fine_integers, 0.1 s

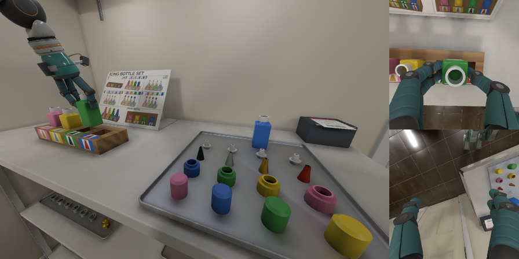R 398 -316 367, 0 0 -100, 0 100 0, 126, tips 0 -75 146, 12 74 147, -12 74 147. L 292 607 138, 30 8 -95, 31 -95 1, 39, tips 0 29 145, 12 -27 146, -12 -27 147. Base. Head 39 20. Camera 180 59 207, 73 59 -34, 63 -78 0
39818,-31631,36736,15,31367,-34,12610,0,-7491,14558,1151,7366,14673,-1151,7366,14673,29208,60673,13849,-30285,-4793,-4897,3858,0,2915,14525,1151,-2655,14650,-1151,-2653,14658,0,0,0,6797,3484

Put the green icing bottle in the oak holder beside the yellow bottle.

39818,-31652,36740,14,31366,-43,12610,0,-7487,14560,1151,7360,14675,-1151,7360,14675,27917,62825,13707,-30179,-4741,-4918,2405,0,1381,14084,1151,-1320,14301,-1152,-1360,14340,-12,12,2,6790,3483
